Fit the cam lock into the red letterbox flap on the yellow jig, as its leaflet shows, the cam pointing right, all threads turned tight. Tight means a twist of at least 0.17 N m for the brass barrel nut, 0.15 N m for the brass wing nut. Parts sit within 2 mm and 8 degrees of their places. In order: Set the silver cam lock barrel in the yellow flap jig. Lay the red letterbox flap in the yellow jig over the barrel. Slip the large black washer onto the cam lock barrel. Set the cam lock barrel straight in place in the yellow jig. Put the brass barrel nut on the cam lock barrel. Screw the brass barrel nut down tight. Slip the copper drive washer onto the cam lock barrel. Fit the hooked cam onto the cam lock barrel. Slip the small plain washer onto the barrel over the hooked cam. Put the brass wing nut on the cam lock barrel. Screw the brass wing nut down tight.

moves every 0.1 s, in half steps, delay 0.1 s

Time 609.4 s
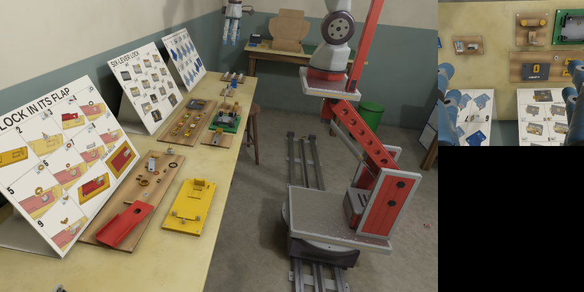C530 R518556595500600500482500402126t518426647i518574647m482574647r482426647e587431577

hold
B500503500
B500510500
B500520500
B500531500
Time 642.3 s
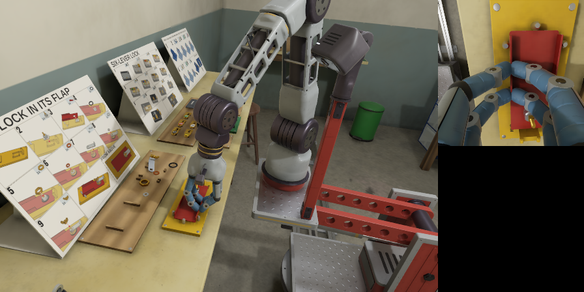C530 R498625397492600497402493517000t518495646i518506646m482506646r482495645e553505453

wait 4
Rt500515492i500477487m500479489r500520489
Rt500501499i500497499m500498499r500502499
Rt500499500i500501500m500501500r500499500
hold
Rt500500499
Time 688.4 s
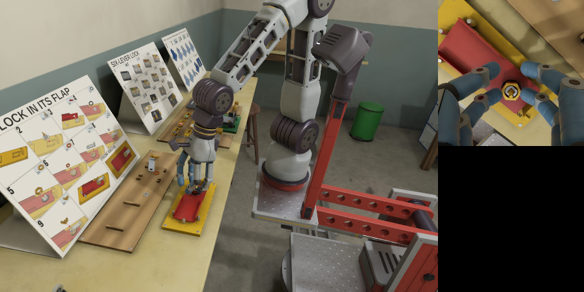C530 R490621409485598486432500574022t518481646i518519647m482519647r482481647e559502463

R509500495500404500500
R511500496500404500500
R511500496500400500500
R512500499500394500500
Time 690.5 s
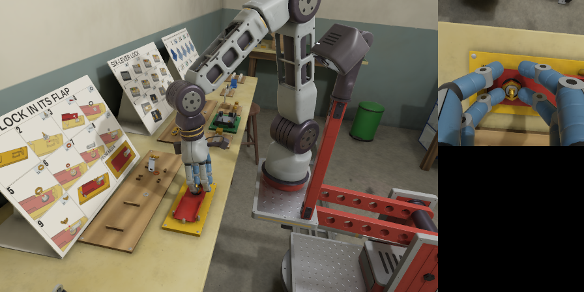C530 R497622412521598498493500400013t518485646i518515647m482515647r482486647e547505456

Rt500504499i500494498m500494498r500507498
Rt500506497i500490495m500489495r500511495
R501500498500502500500t500508497i500488495m500486494r500514494
R501500498500516500500
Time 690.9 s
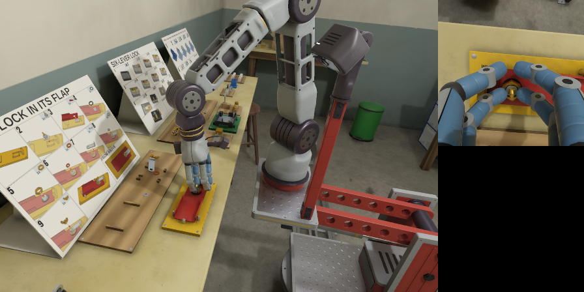C530 R497622412521598498493500400000t518491645i518507644m482514647r482487647e547505456

R500500496500536500500i500496498
R499500493500566500500t500497501i500505502m500495498r500505498
R496500489500590500500
R494500489500606500500t500497501i500504502
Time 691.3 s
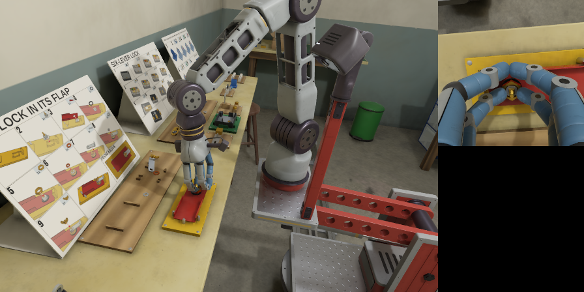C530 R497622410518598490453500412001t518490645i518508644m482514647r482487647e549505458

R492500490500614500500t500502499i500497499m500490496r500510496
R488500492500620500500t500505498i500492497m500487495r500514494
R485500493500620500500
R486500496500616500500
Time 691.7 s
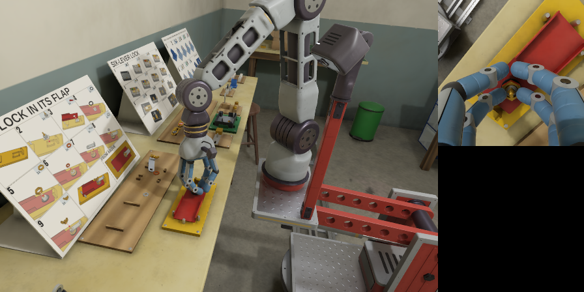C530 R495622408508598481407500464000t518492644i518506643m482514646r482486647e553503461

R487500500499612502500t500499500i500500499m500491497r500510496
R486500502499606502500t500497501i500505501m500496498r500506498
R488500503498600499500t500497501
R489500504498596499500t500501500i500500501m500493497r500510496
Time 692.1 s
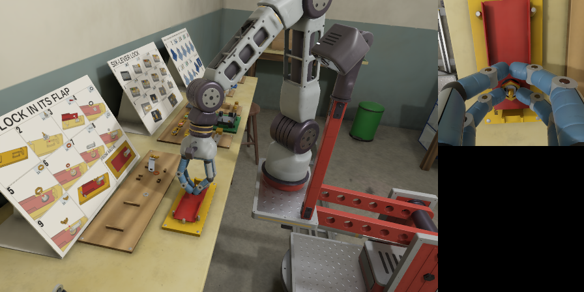C530 R492622408492598481408500538001t518490645i518507644m482513646r482485647e557502463

R490500507500594500500t500505498i500493498m500488495r500515494
R492500507500594500500i500492497
R494502508500594500500
R496502509500594500500t500498501i500502501m500493498r500508497
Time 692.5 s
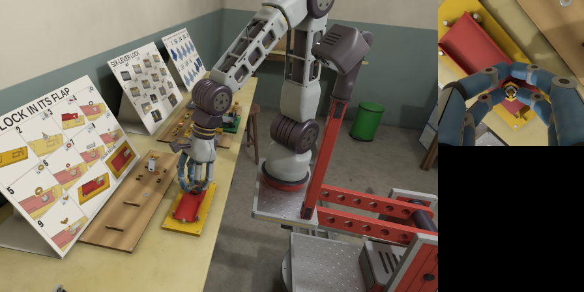C530 R489622410482598491458500591000t518492644i518505643m482514646r482486647e559502462

R498502510500590500500t500496502i500504502m500496499r500506498
R499502511500578500500t500497501
R500500509500558500500t500501500i500499500m500492497r500509497
R500500504500532500500t500505497i500493496m500487494r500514494
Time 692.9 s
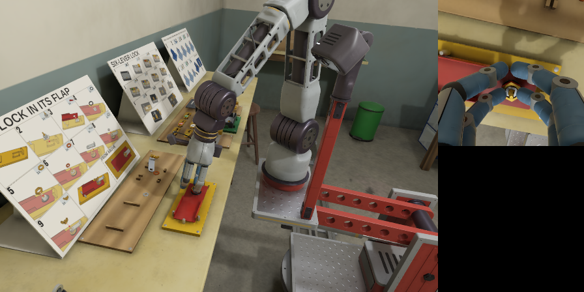C530 R489622412479598501506500600003t518489645i518508645m482514647r482486647e558503461

hold
Ri500495497
Rt500498501i500503501m500494498r500507497
Rt500497502i500505502m500495498r500505498
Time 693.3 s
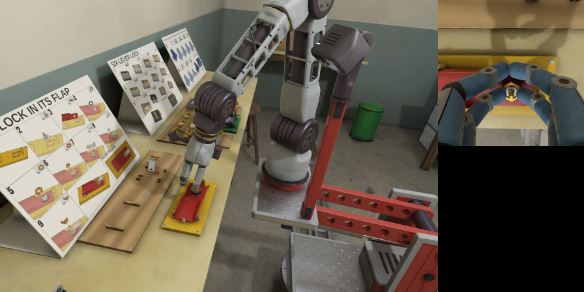C530 R489622412480598503515500599000t518492644i518505643m482514646r482486647e558503460

Rt500496502i500506503m500497499r500504499
R500498500t500494501i500508502m500501499r500499499
Rt500492501i500509502m500504500r500496500
Ri500508501m500505500r500495500
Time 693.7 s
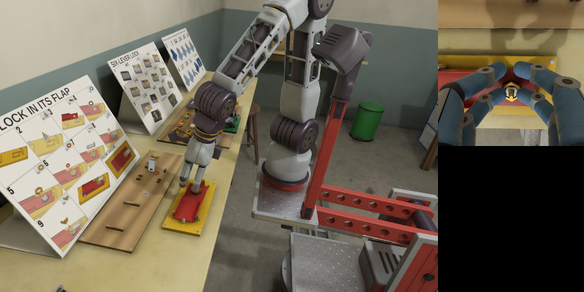C530 R489622412480598503515500599015t518484646i518515646m482516646r482484646e558503460

Rt500496501
R500500500500498500500
R499500497500480500500
R501498494500456500500
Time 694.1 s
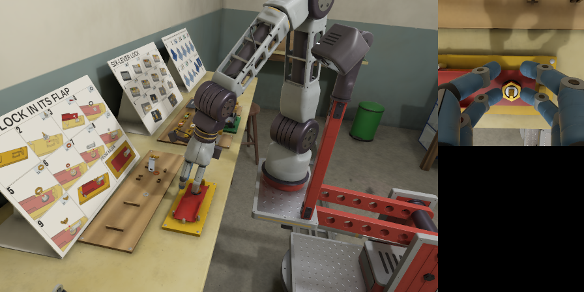C530 R489622412480598501506500600021t518481647i518519646m482519646r482481647e558503461

R502498492502432501500
R502498490500416500500
R502500490499408502500
R504500491499406502500
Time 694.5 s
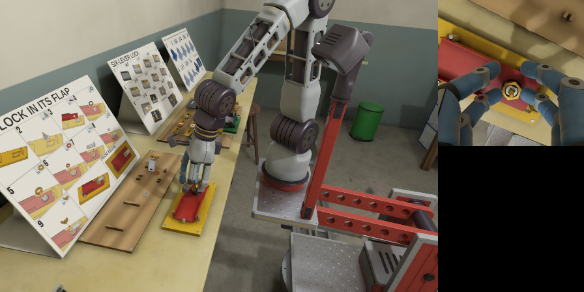C530 R489621410481598491458500591022t518481647i518519646m482519646r482481647e559502463

R506500492500406500500
R508500493500406500500
R510500493500406500500
R511500496500402500500
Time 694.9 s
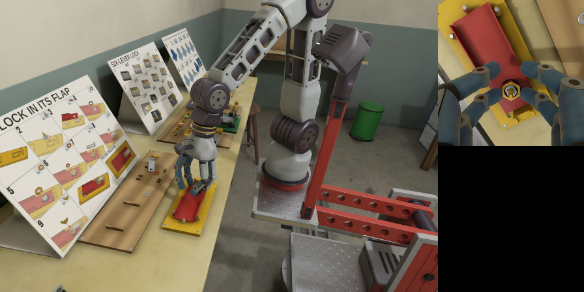C530 R492621408492598481408500538022t518481647i518519646m482519646r482481647e558502463

R510500498500396500500
R512500499500390500500
R513500501500388500500
R514502504500386500500
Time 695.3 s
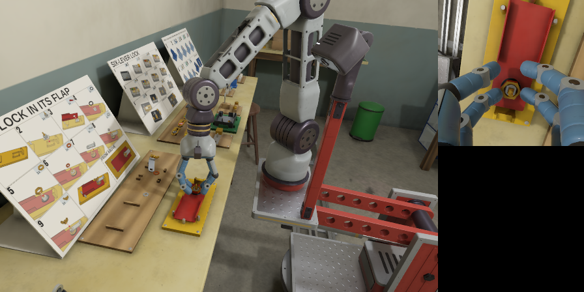C530 R494621408506598480404500473022t518481647i518519646m482519646r482481647e554503462

R512500508500386500500
R509502509500388500500
R507502510500390500500
R505502509500402500500
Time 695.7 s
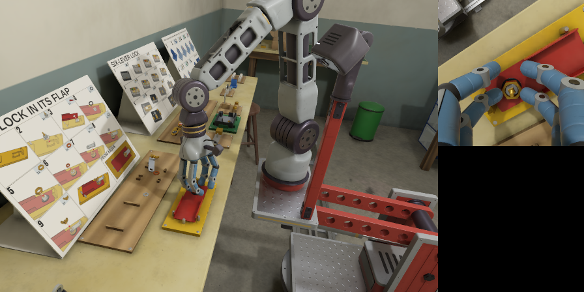C530 R497621410518598489451500413022t518481647i518519646m482519646r482481647e549505458

R503502508500422500500
R502502505500448500500
hold
hold
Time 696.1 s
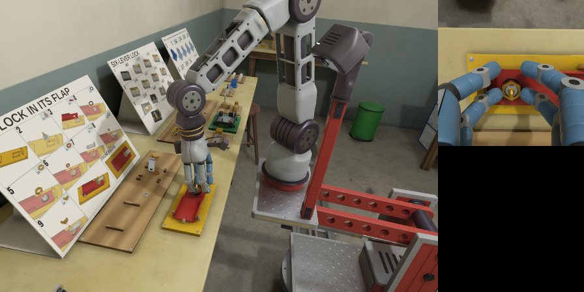C530 R497622411521598497489500401022t518481647i518519646m482519646r482481647e547505456

R500500500500500500500
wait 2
R500502500502502501500t500502500i500499500m500499500r500502500
Rt500506500i500495500m500496500r500506500
R499500502500502500500
